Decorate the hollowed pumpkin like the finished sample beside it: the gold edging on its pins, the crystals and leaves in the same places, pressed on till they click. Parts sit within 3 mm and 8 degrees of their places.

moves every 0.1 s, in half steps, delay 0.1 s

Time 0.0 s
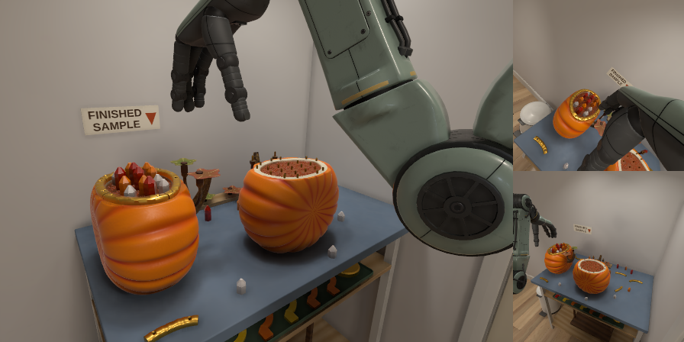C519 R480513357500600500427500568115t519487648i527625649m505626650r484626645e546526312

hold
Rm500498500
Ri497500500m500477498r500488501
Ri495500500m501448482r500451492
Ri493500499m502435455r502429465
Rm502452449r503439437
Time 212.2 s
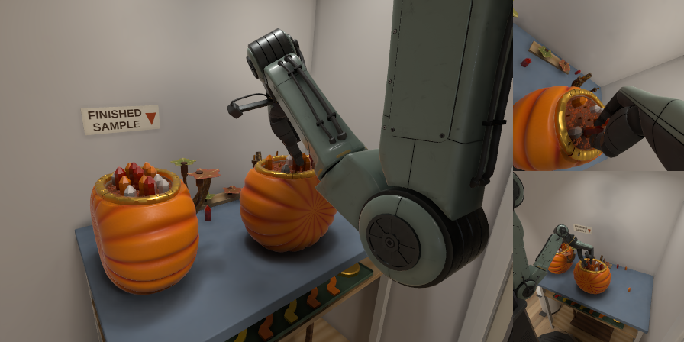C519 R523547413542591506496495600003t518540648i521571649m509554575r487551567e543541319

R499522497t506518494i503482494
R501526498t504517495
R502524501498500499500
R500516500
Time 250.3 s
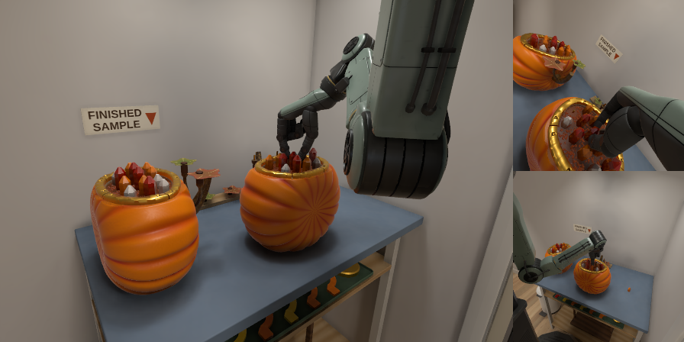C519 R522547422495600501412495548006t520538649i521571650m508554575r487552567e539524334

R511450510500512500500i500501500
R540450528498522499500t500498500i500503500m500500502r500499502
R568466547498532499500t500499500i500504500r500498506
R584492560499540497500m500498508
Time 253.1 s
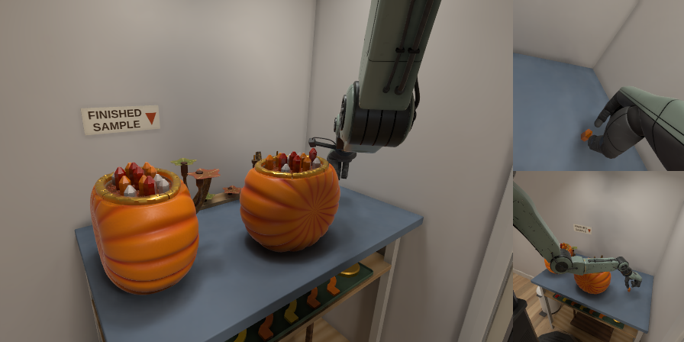C519 R565591479500600500522500598009t520536649i521576650m508552589r487548580e546516367

R500524500
R500514500
R500506500
hold
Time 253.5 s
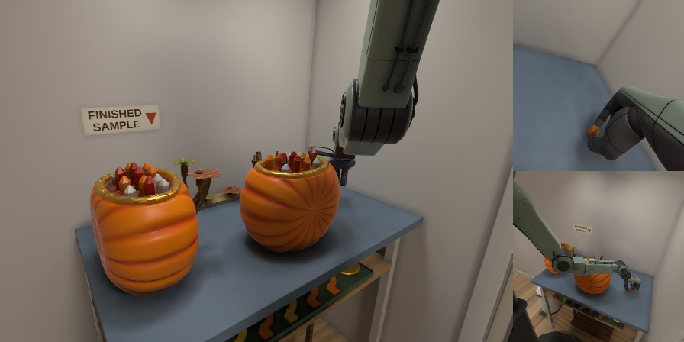C519 R565598479500600500522500598013t520534649i520579650m508552589r487548580e546515368

R500500500
hold
Rt500503500i500497500
Rt500506500i501494500
Ri501494500
Rt500505500i501493500
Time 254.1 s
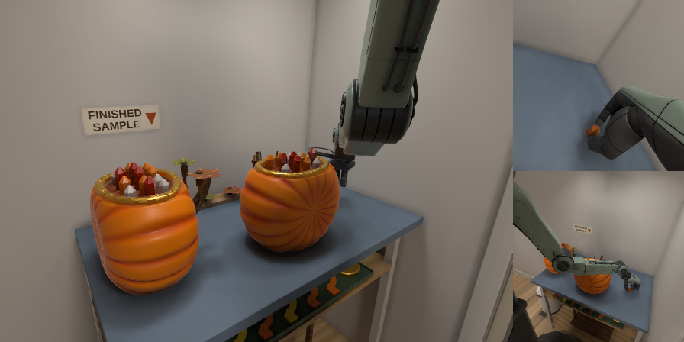C519 R565598479500600500522500598009t520536649i521576651m508552589r487548580e546515368

Rt500502500i500498500
Rt501507498i501492497m500500499r500500499
Rt501515495i502485494m500500496r500500496
Rt502521493i503480492
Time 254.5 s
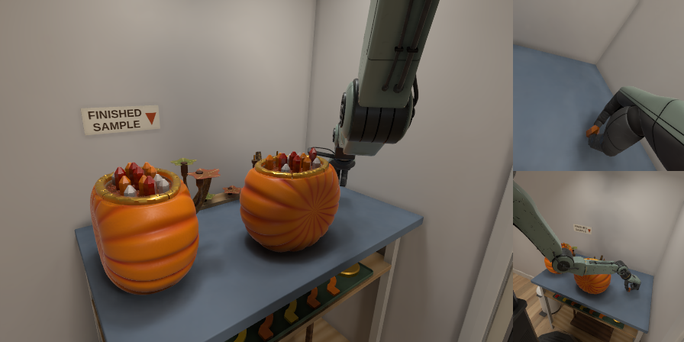C519 R565598479500600500522500598005t520539649i521572651m508552589r487548580e546515368

Rt502520493m500500496r500500496
Rm500500496r500500496
Rm500500496
Rm500500496r500500497
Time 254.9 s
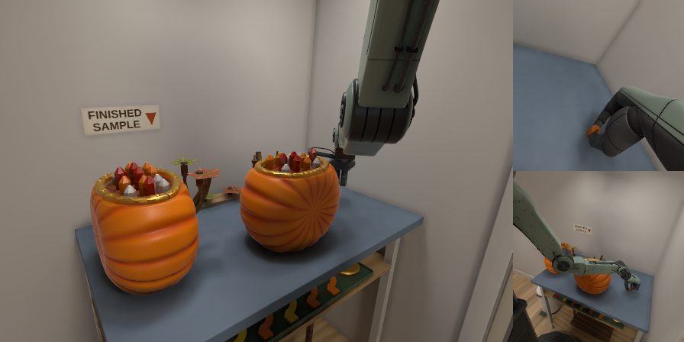C519 R565598479500600500522500598003t519540648i521571650m508553584r487548575e546515368

Rm500500496r500501497
R500494500
R497472496500498500500m500500497r500501497
R491446491500492500500m500501497r500501497
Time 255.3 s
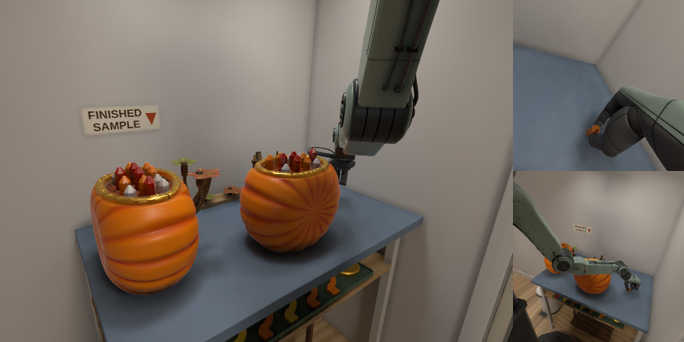C519 R565598479500600500522500598003t519540648i521571650m508553579r487549571e546515368

R482430479500484500500
R472424467500480500500
R463420458500474500500m500500499r499502499
R455416449499468502500
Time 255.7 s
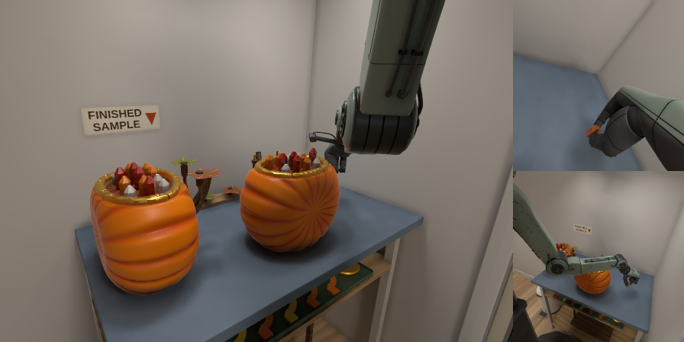C519 R562586476500600500514500599003t519540648i521571650m508554577r487550568e545518360

R451412442499462502500
R448410441499458502500
R446410440497456501500
R445412437497454501500
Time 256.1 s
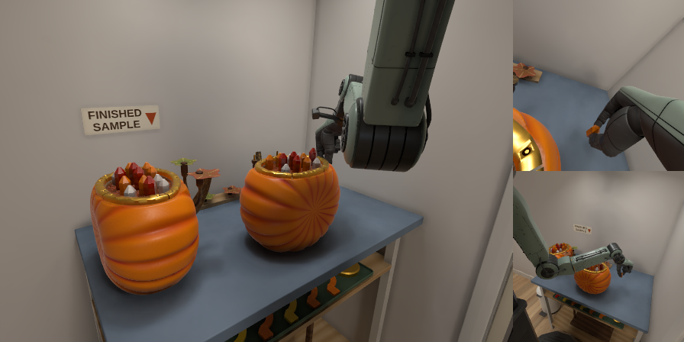C519 R551564463501600502485499599003t519540648i521571650m508554576r486552567e543521350

R445412437496454503500
R443414436496452503500
R439420431497452501500
R436430425497454501500
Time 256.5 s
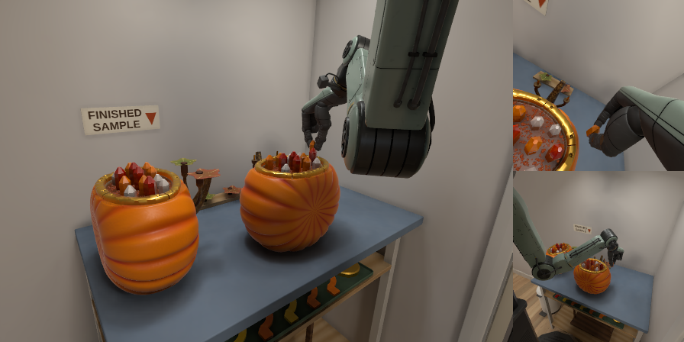C519 R539545449501600501452499588003t519540648i521571650m508554576r486552567e542522347

R431444421496456503500
R426462413496458503500
R426484413497462501500
R428502414497466501500
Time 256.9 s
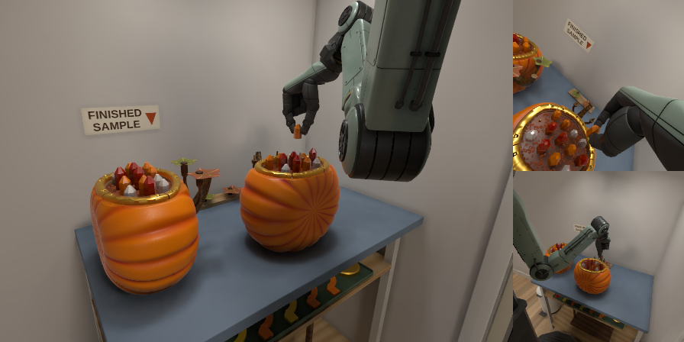C519 R524532432500600502426499568003t519540648i521571650m508554576r486552567e540523343

R437520426496472500500
R451534442497478501500
R469546461498484504500
R483550480
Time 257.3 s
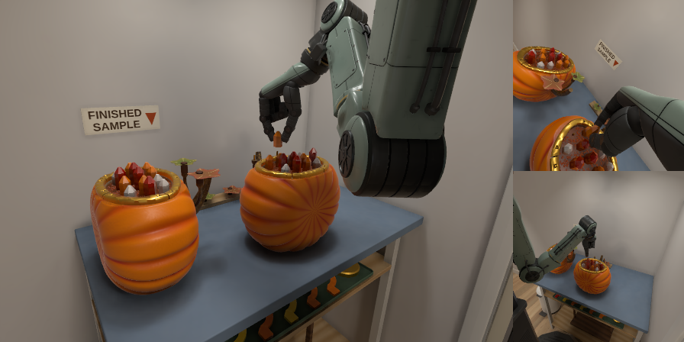C519 R511536416501600501414501550003t519540648i521571650m508554576r486552567e538524332

R495546493
R499536497
R500522500
R500508500
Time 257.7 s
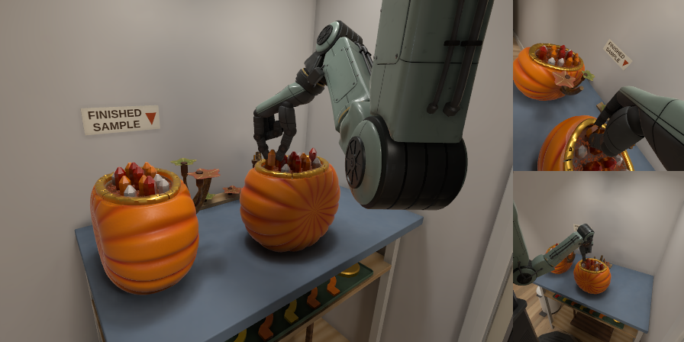C519 R509546413500600500412500548003t519540648i521571650m508554576r486552567e538524325

R500502500
hold
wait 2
R500502500
R499504502500498500500
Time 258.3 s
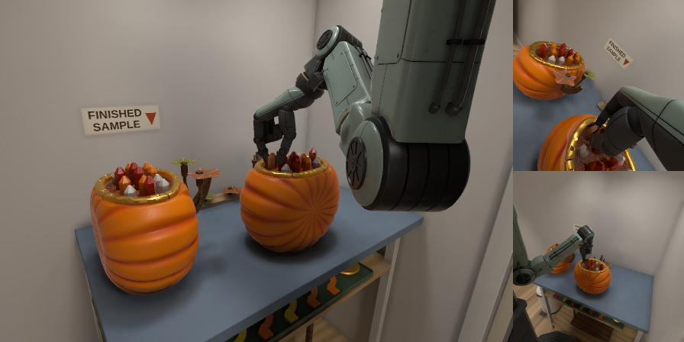C519 R509547413500600500412500548003t519540648i521571650m508554576r486552567e538524324

R499508502
R500510500
R500510500
R500510500
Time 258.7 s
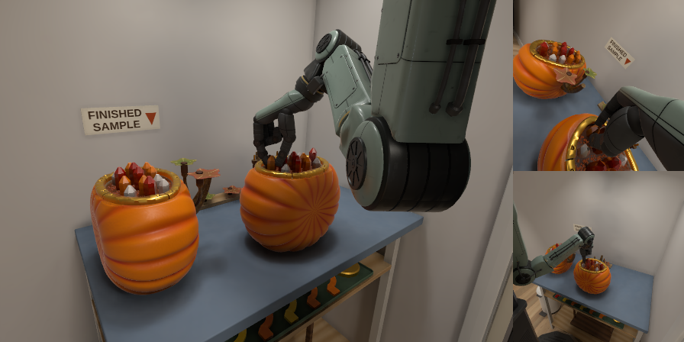C519 R508549413500600500412500547003t519540648i521571650m508554576r486552567e538524324

R500510500
R500512500
R500512500
R500514500
